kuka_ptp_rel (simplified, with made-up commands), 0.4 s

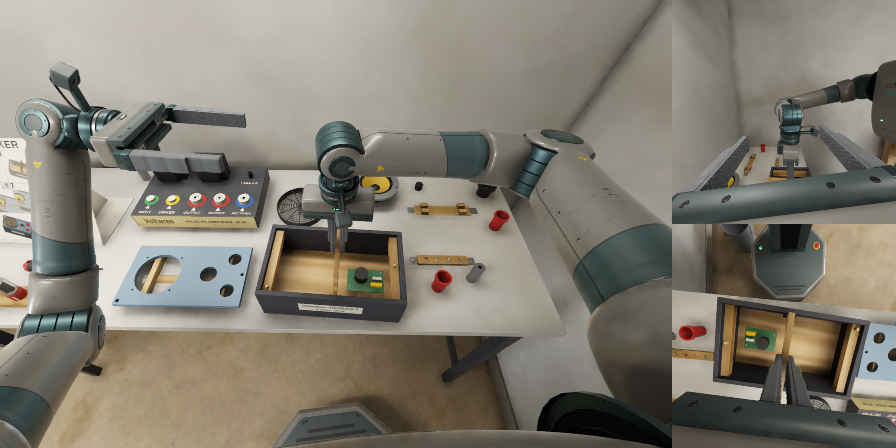R joints 73 25 -83 116 -104 97 -80, 495 -54 179, 0 0 -100, 18 98 0, 8. L joints 37 25 -4 106 -63 88 -34, 539 118 441, -14 -99 -7, -98 13 13, 128. Torso joints 805. Base. Camera 131 -8 724, 61 -7 -79, -11 -99 0

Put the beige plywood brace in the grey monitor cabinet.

R: PTP_REL {A1 -2.46, A2 0.09, A3 -1.87, A4 -1.32, A5 -3.31, A6 -2.07, A7 -1.09}
R: GRIP(0.0)
L: PTP_REL {A1 0.05, A2 -0.03, A3 -0.04, A4 -0.16, A5 -0.02, A6 0.04, A7 -0.07}
